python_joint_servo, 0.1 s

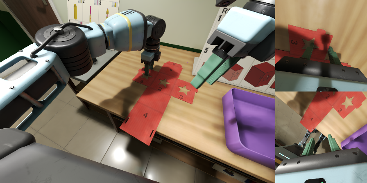R joints 143 33 -75 106 -60 98 -140, 433 -89 985, -11 21 -97, 63 -74 -23, 45. L joints 131 4 -101 45 101 -86 115, 676 68 792, 0 0 -100, 97 -25 0, 48. Torso joints 252. Base. Head 14 51. Camera 233 19 1147, 62 16 -77, 25 -97 0
right.servo_j([2.497, 0.575, -1.315, 1.851, -1.052, 1.702, -2.443])
right.gripper.move(0.045)
left.servo_j([2.295, 0.064, -1.757, 0.780, 1.763, -1.509, 2.015])
left.gripper.move(0.048)
torso.move(0.252)
base.move(0.000, 0.000, 0.000)
head.move(0.249, 0.884)

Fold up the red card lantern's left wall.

right.servo_j([2.497, 0.575, -1.315, 1.850, -1.052, 1.702, -2.444])
left.servo_j([2.295, 0.058, -1.752, 0.768, 1.761, -1.513, 1.967])
left.gripper.move(0.039)
